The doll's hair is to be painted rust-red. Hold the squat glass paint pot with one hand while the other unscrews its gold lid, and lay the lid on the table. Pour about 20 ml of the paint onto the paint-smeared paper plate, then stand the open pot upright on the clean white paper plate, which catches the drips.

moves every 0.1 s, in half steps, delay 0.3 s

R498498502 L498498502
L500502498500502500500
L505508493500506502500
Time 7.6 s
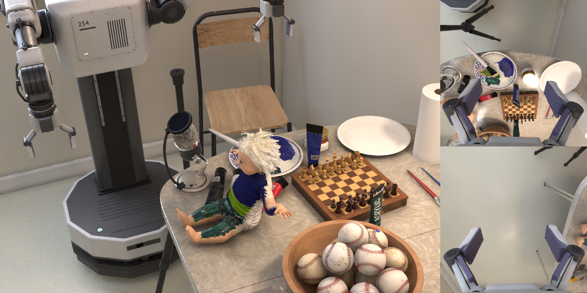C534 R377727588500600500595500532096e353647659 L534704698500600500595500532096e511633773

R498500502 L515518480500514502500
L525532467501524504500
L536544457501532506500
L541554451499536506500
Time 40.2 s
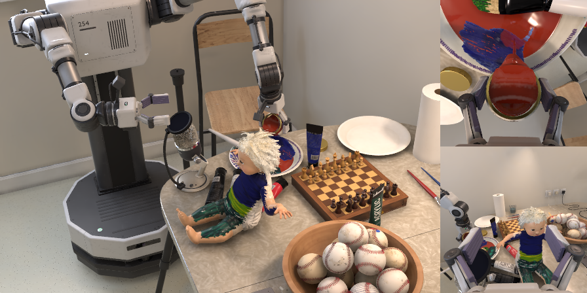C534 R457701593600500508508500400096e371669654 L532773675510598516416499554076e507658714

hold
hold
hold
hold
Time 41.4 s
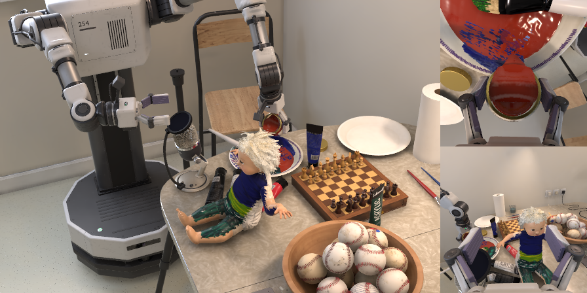C534 R457701593600500508508500400096e371669654 L532773675510598516416499554076e507658714

L498498500480500513500
L498498500478500515500
L498498502480500511500
L496498501487500508500
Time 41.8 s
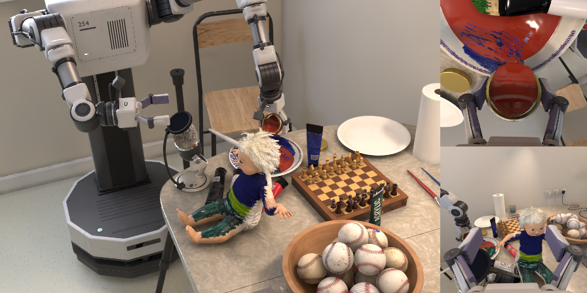C534 R457701593600500508508500400096e371669654 L532773675508599512416500554076e509658716

hold
hold
R495498503 L498496502498500500500
hold
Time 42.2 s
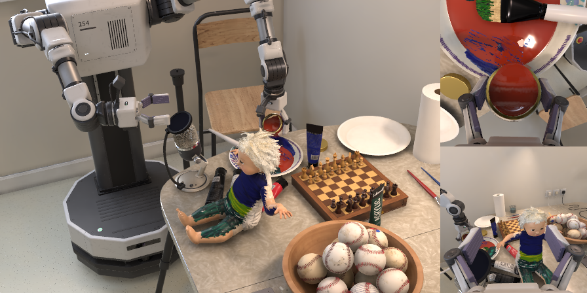C534 R457701593600500508508500400096e371669654 L532774675499600500416500555076e514658723

hold
hold
hold
hold
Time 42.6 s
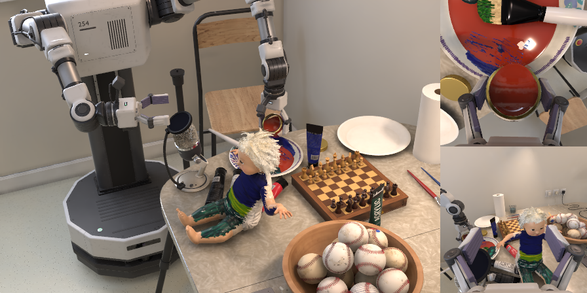C534 R457701593600500508508500400096e371669654 L532774675499600498416500554076e515658723

hold
hold
hold
hold
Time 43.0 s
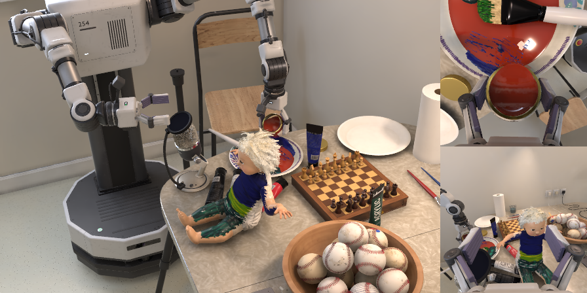C534 R457701593600500508508500400096e371669654 L532774675499600498416500554076e515658723

hold
hold
L498494502495500503500
L498492502491500507500
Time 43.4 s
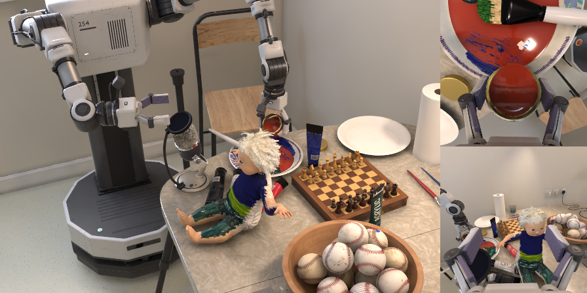C534 R457701593600500508508500400096e371669654 L532774675499600498416500554076e515658723

L496490499482500512500
L498488500476498515500
L508486499472494516500
L524482499470490514500
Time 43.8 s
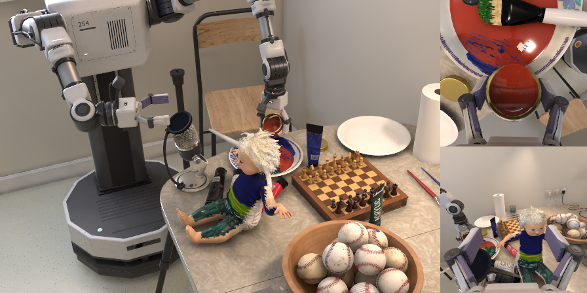C534 R457701593600500508508500400096e371669654 L532773675497600496416499555076e516658725

L550480501472482510500
L572476502475474507500
L591476502479468503500
L601478502480466501500
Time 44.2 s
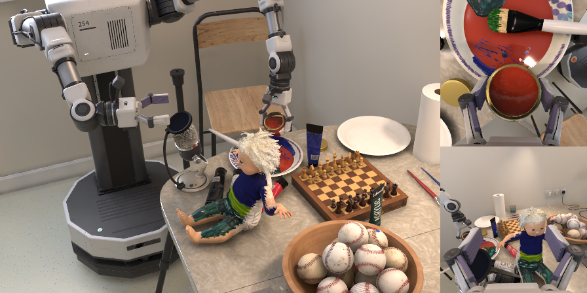C534 R457701593600500508508500400096e371669654 L534772674487597478414500552076e523660736

L607482503482464501500
L607486503482464500500
L607488503482462500500
L607492503480462499500
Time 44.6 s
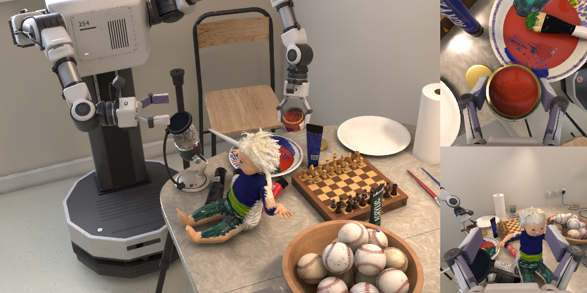C534 R457701593600500508508500400096e371669654 L548768674489592463407503537076e530665749

L607496503480462499500
L607498503482462500500
L607502503482462500500
L605504500482464500500
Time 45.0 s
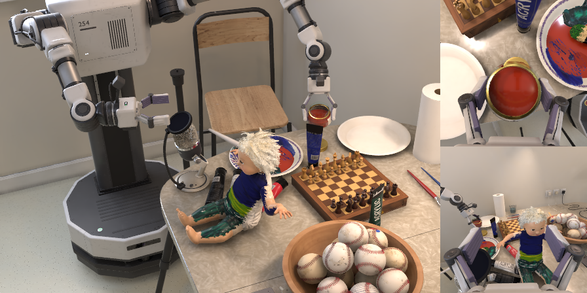C534 R457701593600500508508500400096e371669654 L572766674499586449401505510076e533671753

L605508500480464497500
L603512500482464498500
L591524502484468498500
L573532500486472498500
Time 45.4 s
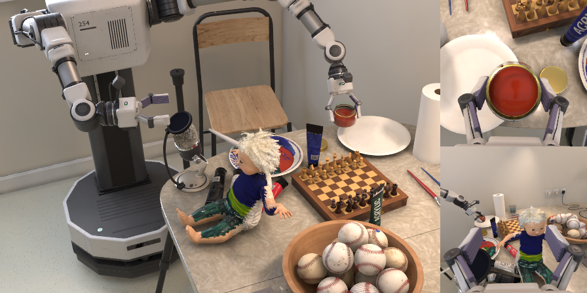C534 R457701593600500508508500400096e371669654 L593768675512579440401503485076e535680749

L545544498490482499500
L521548497494490499500
L502548498
L494538499498498498500
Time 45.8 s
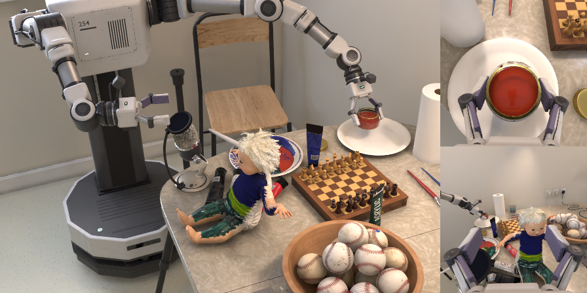C534 R457701593600500508508500400096e371669654 L612772675525573436407500464076e535695740

L492524501
L492510503
L494500503
hold
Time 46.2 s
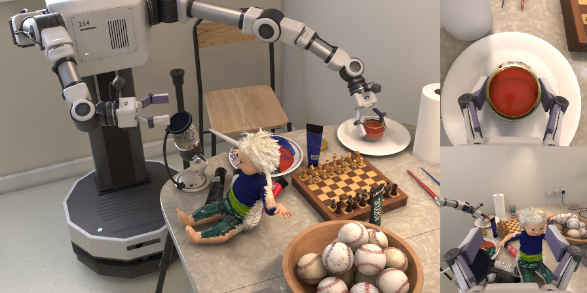C534 R457701593600500508508500400096e371669654 L615782675528571435408500460076e533710737

hold
hold
hold
L492496503
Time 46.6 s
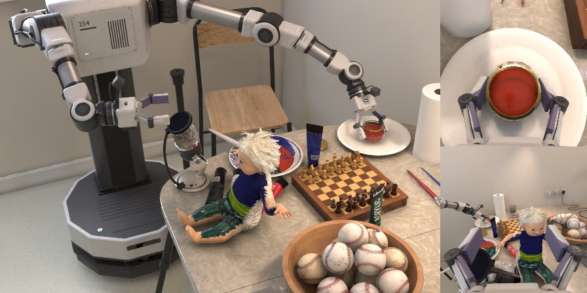C534 R457701593600500508508500400096e371669654 L615784675528571435408500460076e532712736

L490496503
L489494505
hold
hold
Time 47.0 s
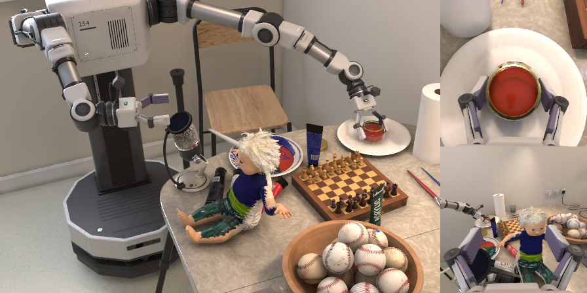C534 R457701593600500508508500400096e371669654 L615784675528571435408500460076e532712736

hold
L494498503
L494502503
hold
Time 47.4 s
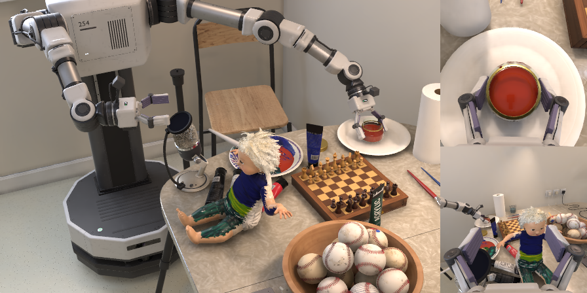C534 R457701593600500508508500400096e371669654 L615784675528571435408500460076e533710737

L494502503500500502520
hold
hold
hold
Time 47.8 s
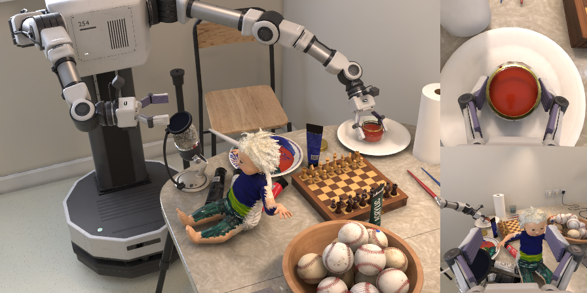C534 R457701593600500508508500400096e371669654 L615784675529571435408500460076e532711736

L494492503
L493486505
L493478509
L492464515
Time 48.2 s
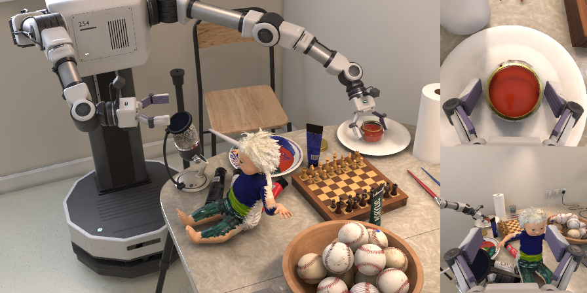C534 R457701593600500508508500400096e371669654 L615785675528571435408499460096e532712736

L489448523
L487434524
L484426526
L487420522
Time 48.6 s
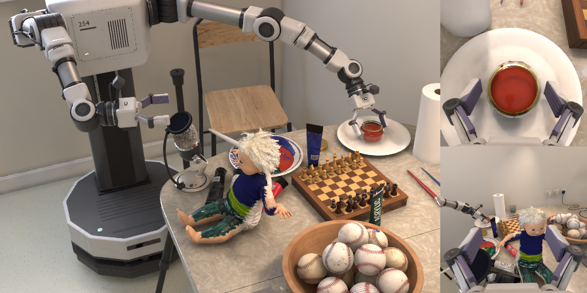C534 R457701593600500508508500400096e371669654 L614782676528571435408500460096e533706738

L489416521
L492418517
L492426515
L492444511
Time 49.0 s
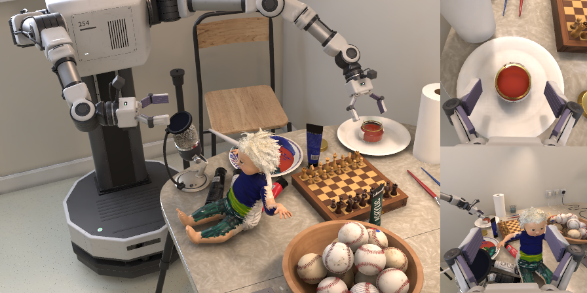C534 R457701593600500508508500400096e371669654 L612769680528571435408500460096e536690747

L493462509500500500500
R498498502 L493480505
L495490503
hold
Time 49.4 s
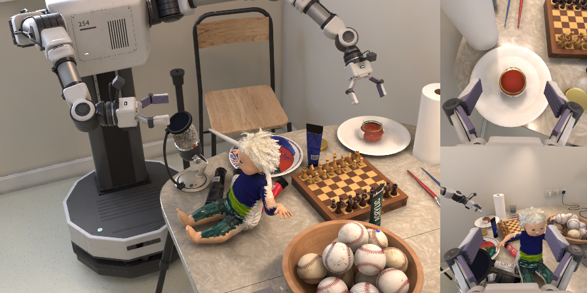C534 R457701593600500508508500400096e371669654 L611755683528571435408500460096e537680757

hold
hold
hold
hold
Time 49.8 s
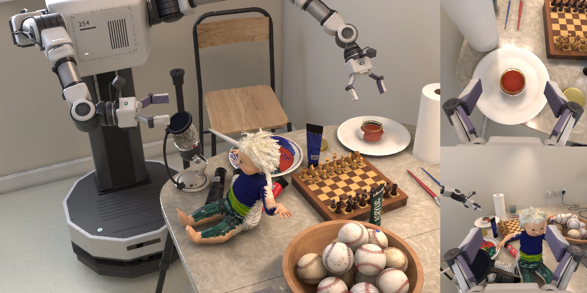C534 R457701593600500508508500400096e371669654 L611753683528571435408500460096e537679758

L497496504
hold
hold
hold
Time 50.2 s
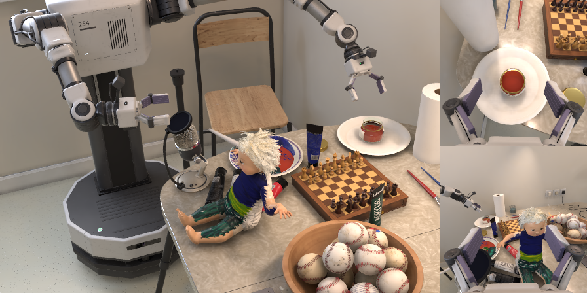C534 R457701593600500508508500400096e371669654 L611753683528571435408500460096e537679758

hold
hold
hold
hold
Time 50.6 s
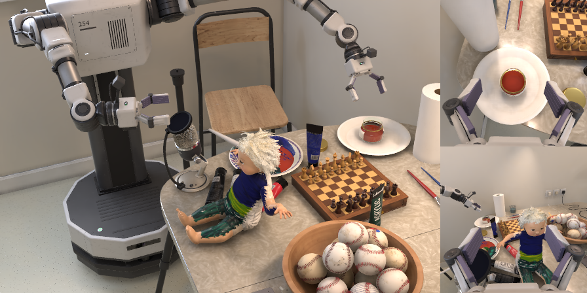C534 R457701593600500508508500400096e371669654 L611753683528571435408500460096e537679758

hold
hold
hold
hold
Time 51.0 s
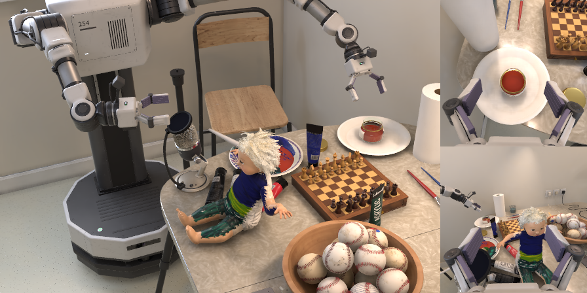C534 R457701593600500508508500400096e371669654 L611753683528571435408500460096e537679758

hold
hold
hold
hold
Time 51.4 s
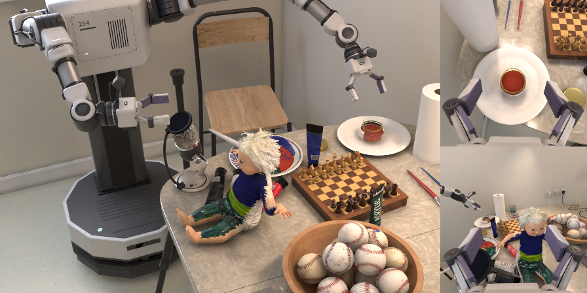C534 R457701593600500508508500400096e371669654 L611753683528571435408500460096e537679758

hold
hold
hold
hold
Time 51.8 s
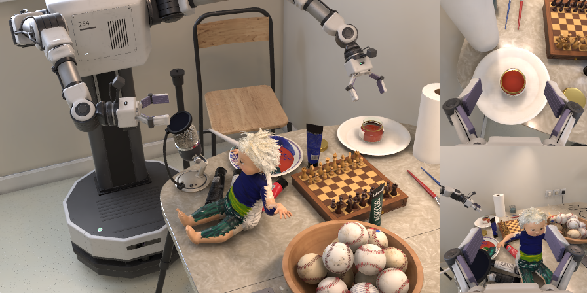C534 R457701593600500508508500400096e371669654 L611753683528571435408500460096e537679758

done
